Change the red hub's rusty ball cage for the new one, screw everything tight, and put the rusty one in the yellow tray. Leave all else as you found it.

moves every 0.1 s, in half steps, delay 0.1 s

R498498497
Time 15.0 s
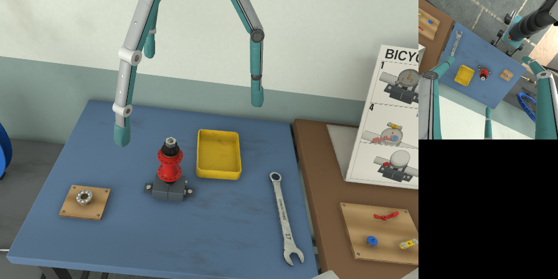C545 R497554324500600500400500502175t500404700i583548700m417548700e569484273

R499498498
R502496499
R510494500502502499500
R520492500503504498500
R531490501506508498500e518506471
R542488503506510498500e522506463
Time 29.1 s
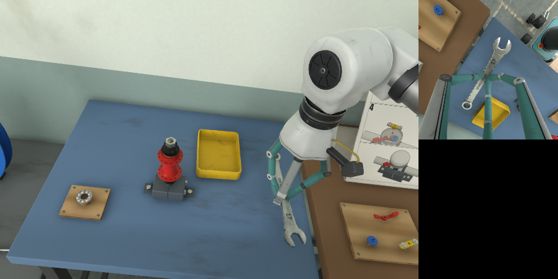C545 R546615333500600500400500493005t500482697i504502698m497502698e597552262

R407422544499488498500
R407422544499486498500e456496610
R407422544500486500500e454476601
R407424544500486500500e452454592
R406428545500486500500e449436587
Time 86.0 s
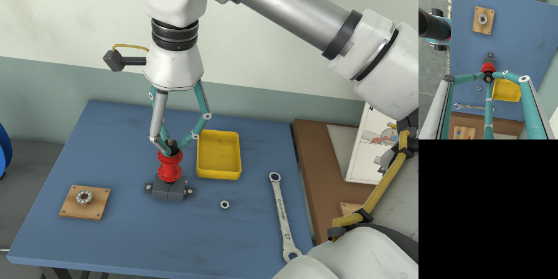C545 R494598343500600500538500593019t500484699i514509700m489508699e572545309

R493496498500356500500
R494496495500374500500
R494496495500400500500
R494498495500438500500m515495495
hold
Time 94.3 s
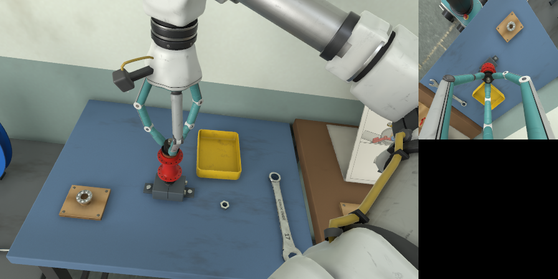C545 R494598344500600500467500594018t500484699i513509699m487506699e572546309

R495496496500418500500
R496496495500454500500
hold
Rm520493492
hold
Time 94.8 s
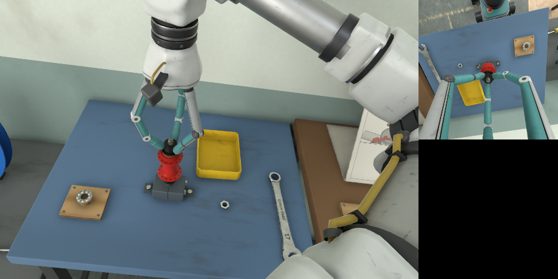C545 R494598344500600500428500570018t500484699i513509699m487506699e572547309

hold
R498496497499506498500t500507498i491493497m510496497
R498496497499516498500t500499500i499500500m500499500
R498496497500538500500i501500500m499500500e505494494
R498498497500564500500t500498500i501501500m499501500
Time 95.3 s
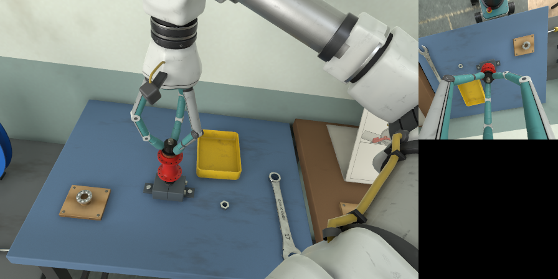C545 R494598344500600500431500572021t500483699i514510699m485507700e572547309

R498498497500600500500t500498500i502501500m499501500
R498498497500626500500t500498500i502502500m498501500
R496498498500644500500t500499500m498500499
R498498497500650500500e505492494
R499498498500654500500t500499500i501500500m498501500
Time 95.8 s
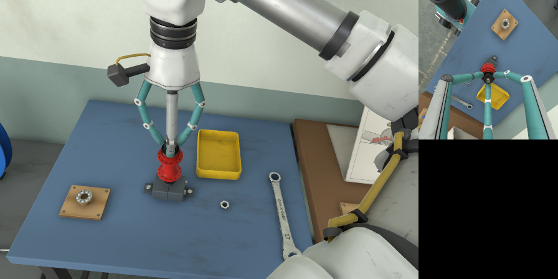C545 R493598343500600500501500600027t500480699i516512699m483509699e572546309

R499498498500654500500i502499500
R499498498500654500500m499502500
R499498498500654500500t500499500m500501500
R499498498500654500500m500501500e505492494
R498496497500654500500
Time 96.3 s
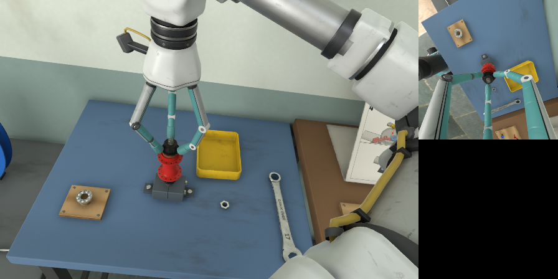C545 R493598344500600500589500545030t500479699i518511700m481510699e572544309

R498496497500654500500
R496496498502654499500
R497498500502654499500e502490496
R497498500500654500500
R498498497500654500500
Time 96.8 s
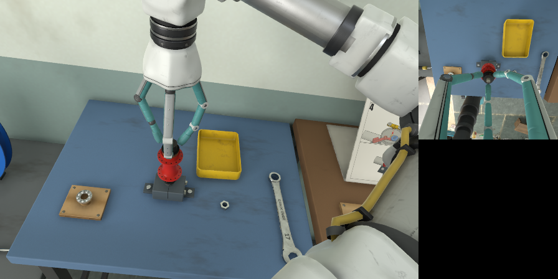C545 R493598344500600500581500442030t500479699i518511700m481511699e573543308

R498498497500656500500
R499498498500656500500
R499498498500654500500e504492495
R499498498500654500500
R499498498500654500500
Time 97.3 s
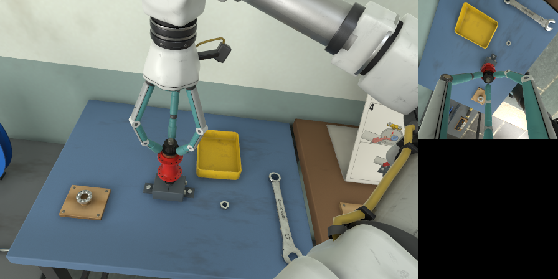C545 R493598344500600500485500401030t500479699i518511700m481511699e573541308

R496498498500654500500
R496496498500654500500e502488496
R498496497500654500500
R498496497500650500500
R498498497500628500500
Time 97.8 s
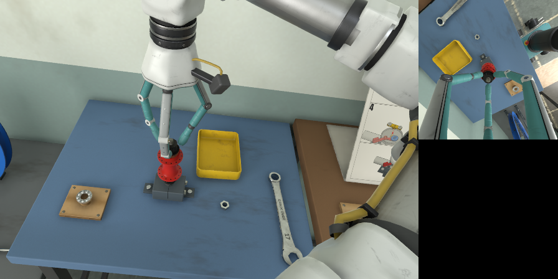C545 R493598344500600500405500468030t500479699i518511700m481511699e573539308

R499498498500600500500
R499498498500562500500
hold
hold
hold
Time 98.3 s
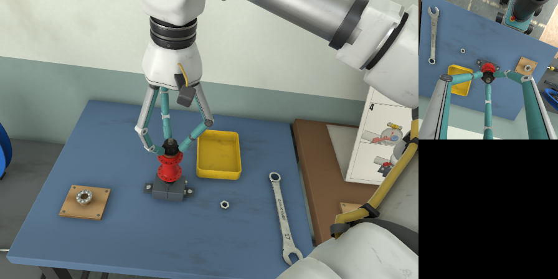C545 R494598343500600500403500524030t500479699i518511700m481511699e573538307

hold
R496498498500494500500t500502500i498498500m502499500
R496498498500486500500t500504500i496497500m504498500
R496498498500462500500i496498500
R499498498500438500500t500504500i495498500m504498500
R499498498500402500500t500499500i495498500m504498500e506506495
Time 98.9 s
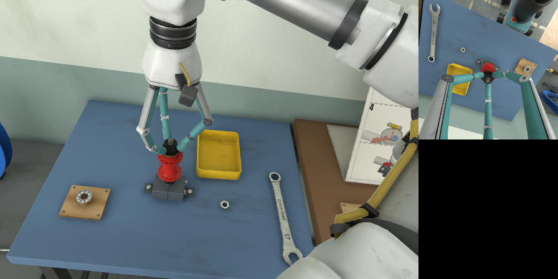C545 R493598343500600500401500517023t500482699i515508700m484509699e573538308

R499498498500376500500i500499500m504498500
R499498498500356500500t500505498i494494497m507497497
R499498498500348500500t500512497i486491494m513493495
R499498498502346499500t500516495i480487491m519490492e503508498
R498496497502346499500
